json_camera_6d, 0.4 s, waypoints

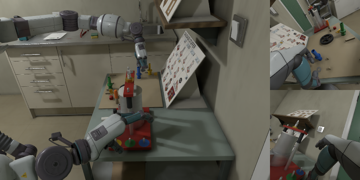R -9 141 641, 59 30 75, 60 -78 -16, 119, tips 21 -14 152, 30 130 154, 6 130 154. L 41 -129 1267, 6 86 50, -31 -46 83, 19, tips 24 -31 133, 25 -86 135, 9 -54 93. Base. Camera 1419, -6 -86 -51
{"right": {"position": [-0.009, 0.141, 0.641], "rotation": [-0.538, -0.543, 0.645, 0.600, -0.784, -0.159], "gripper": 0.119, "thumb": [0.021, -0.014, 0.152], "index": [0.030, 0.130, 0.154], "middle": [0.006, 0.130, 0.154]}, "left": {"position": [0.041, -0.129, 1.267], "rotation": [-0.949, 0.206, -0.238, -0.308, -0.462, 0.831], "gripper": 0.019, "thumb": [0.024, -0.031, 0.133], "index": [0.025, -0.086, 0.135], "middle": [0.009, -0.054, 0.093]}, "base": [0.000, 0.000, 0.000]}

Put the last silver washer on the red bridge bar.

{"right": {"position": [-0.009, 0.141, 0.641], "rotation": [-0.539, -0.543, 0.644, 0.600, -0.784, -0.159], "gripper": 0.119, "thumb": [0.021, -0.014, 0.152], "index": [0.030, 0.130, 0.154], "middle": [0.006, 0.130, 0.155]}, "left": {"position": [0.041, -0.098, 1.283], "rotation": [-0.947, 0.214, -0.241, -0.313, -0.437, 0.843], "gripper": 0.019, "thumb": [0.024, -0.031, 0.133], "index": [0.025, -0.085, 0.135], "middle": [0.009, -0.054, 0.093]}, "base": [0.000, 0.000, 0.000]}
